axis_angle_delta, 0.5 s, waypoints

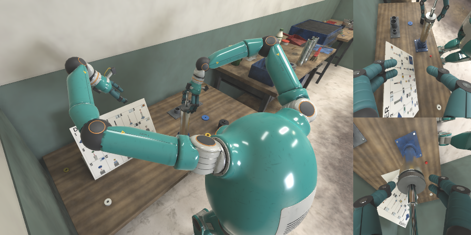R 425 59 305, -1 30 -95, -100 7 3, 69, tips 0 -44 145, 12 43 147, -12 43 147. L 495 368 410, 5 -64 -77, -100 -8 1, 57, tips 0 37 136, 12 -37 137, -12 -37 137. Base. Camera -243 507 921, 65 -38 -66, -47 -88 5

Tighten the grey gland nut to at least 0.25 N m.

right position: 0.1 0.3 0.0; rotation: 0.01 0.00 1.00 63.8; gripper: 7.0; thumb: 0.0 0.0 0.0; index: 0.0 0.1 0.0; middle: 0.0 0.0 0.0
left position: 0.0 0.0 0.0; gripper: 5.7; thumb: 0.0 0.0 0.0; index: 0.0 0.0 0.0; middle: 0.0 0.0 0.0
